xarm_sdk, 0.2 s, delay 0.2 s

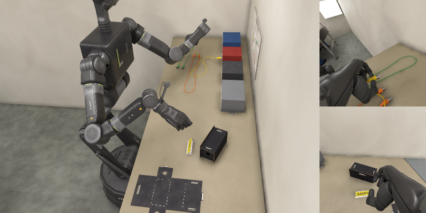R 470 -289 173, 14 40 -91, 94 -34 0, 12, tips 17 28 106, 18 66 107, 6 44 74, -10 40 66, -22 39 60. L 313 635 97, 2 39 -92, 100 -6 0, 1, tips 18 -35 106, 19 -58 108, 6 -45 63, -10 -43 56, -22 -42 51. Base. Camera 732 -1283 1112, -27 73 -63, 95 29 -7
right.set_servo_cartesian([469.9, -288.5, 173.1, 180.0, -25.0, 70.0])
right.set_gripper_position(104)
right.move_thumb(17.4, 28.0, 106.1)
right.move_index(17.6, 65.9, 107.4)
right.move_middle(6.0, 43.7, 74.3)
right.move_ring(-9.9, 40.4, 65.9)
right.move_little(-21.5, 39.1, 59.5)
left.set_servo_cartesian([312.7, 635.1, 97.3, 180.0, -22.8, 86.4])
left.set_gripper_position(11)
left.move_thumb(18.1, -35.3, 106.5)
left.move_index(18.7, -57.7, 107.6)
left.move_middle(6.3, -45.3, 62.9)
left.move_ring(-10.2, -42.7, 56.3)
left.move_little(-22.1, -41.6, 51.2)
base.move(0.0, 0.0, 0.0)

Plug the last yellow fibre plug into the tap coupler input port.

right.set_servo_cartesian([470.1, -289.1, 172.8, 180.0, -25.0, 70.0])
right.move_thumb(17.3, 27.9, 106.2)
right.move_index(17.7, 65.8, 107.3)
right.move_middle(6.0, 43.7, 74.4)
right.move_ring(-9.9, 40.0, 65.9)
right.move_little(-20.6, 39.0, 59.2)
left.set_servo_cartesian([313.0, 634.6, 97.6, 180.0, -22.7, 86.4])
left.set_gripper_position(0)
left.move_thumb(18.9, -41.5, 103.9)
left.move_index(19.7, -51.7, 104.5)
left.move_middle(6.3, -45.4, 62.8)
left.move_ring(-10.3, -42.9, 56.1)
left.move_little(-21.8, -41.6, 51.1)
base.move(15.9, -106.8, 3.8)
